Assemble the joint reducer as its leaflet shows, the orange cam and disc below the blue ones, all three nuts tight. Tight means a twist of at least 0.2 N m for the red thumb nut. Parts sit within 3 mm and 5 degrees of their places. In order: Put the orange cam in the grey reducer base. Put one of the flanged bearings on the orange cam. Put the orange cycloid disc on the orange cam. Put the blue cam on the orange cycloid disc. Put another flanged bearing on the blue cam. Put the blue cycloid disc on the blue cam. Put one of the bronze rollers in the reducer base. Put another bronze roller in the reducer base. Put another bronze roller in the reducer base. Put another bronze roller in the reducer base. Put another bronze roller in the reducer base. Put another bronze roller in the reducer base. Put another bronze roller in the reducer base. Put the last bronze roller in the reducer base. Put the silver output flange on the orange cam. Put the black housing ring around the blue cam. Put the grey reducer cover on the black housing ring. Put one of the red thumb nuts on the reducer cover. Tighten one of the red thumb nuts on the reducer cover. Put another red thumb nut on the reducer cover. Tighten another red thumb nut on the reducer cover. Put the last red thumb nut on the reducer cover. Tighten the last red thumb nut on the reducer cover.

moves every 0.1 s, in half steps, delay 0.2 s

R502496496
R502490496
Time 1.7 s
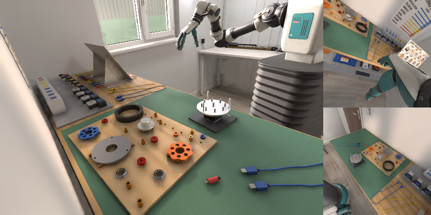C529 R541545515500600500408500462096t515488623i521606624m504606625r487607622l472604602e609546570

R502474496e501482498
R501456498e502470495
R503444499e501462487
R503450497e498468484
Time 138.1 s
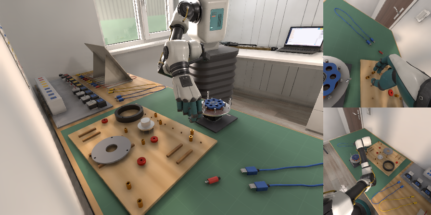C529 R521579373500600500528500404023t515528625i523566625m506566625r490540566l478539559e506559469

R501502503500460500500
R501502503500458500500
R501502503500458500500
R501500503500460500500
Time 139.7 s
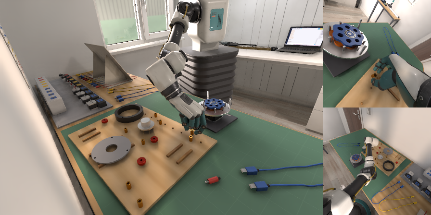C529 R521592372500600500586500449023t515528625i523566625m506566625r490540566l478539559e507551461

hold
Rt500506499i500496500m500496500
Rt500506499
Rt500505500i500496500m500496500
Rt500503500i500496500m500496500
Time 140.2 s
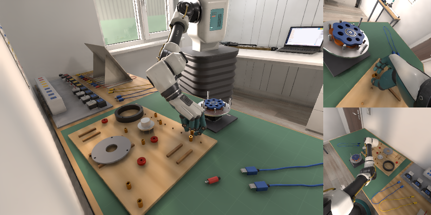C529 R521592372500600500586500449016t515532624i523563625m506563625r490540566l478539559e507551461

Rt500503500i500496500m500496500
Rt500504500i500496500m500496500
Ri500496500m500496500
Rt500503500i500496500m500496500
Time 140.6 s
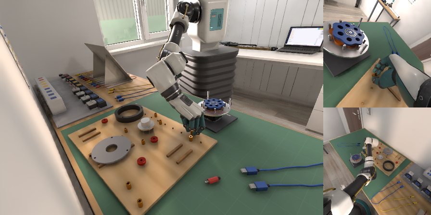C529 R521592372500600500586500449008t515536624i523559625m506558625r490540566l478539559e507551461

Rt500499500i500495500m500495500
Rt500503499i500499499m500499499
Rt501508497i499498498m500499498r500500498l501501498
Rt501511497i499499499r500500497
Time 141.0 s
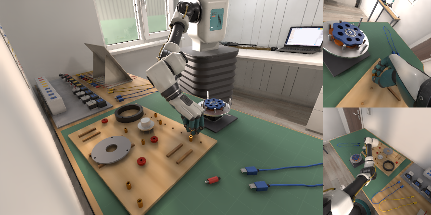C529 R521592372500600500586500449005t515535625i524555626m506555625r490540566l478539559e507551461

Ri499497499m500497499l501501497
R503496503t501507498r500500497
R503488503i499495498r500500497l500500498
R503472503t500506498m500496498l500500498
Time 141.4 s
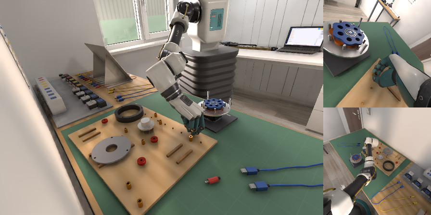C529 R521592372500600500586500449003t515539624i524557625m506556625r490540562l479540556e507551461

R501450503r500500497l500500498
R501434503498502499500
R506422513500510500500r500501497l500501498
R515414529500522500500
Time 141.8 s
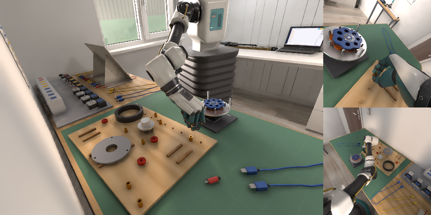C529 R521584372500600500586500449003t515538624i523557625m506556625r490540559l479540554e506550461

R529422554500532500500
R540438575500534500500t501507498r500501498l500501498
R549456587501534498500
R553468592501534498500
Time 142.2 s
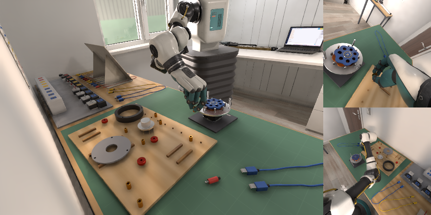C529 R527568384499600499572500431003t515538624i523556625m506556625r490541557l478542552e497553469

R552480588501532498500r500502499
R547490580502528501500
R537506565502526501500
R527524547502522501500
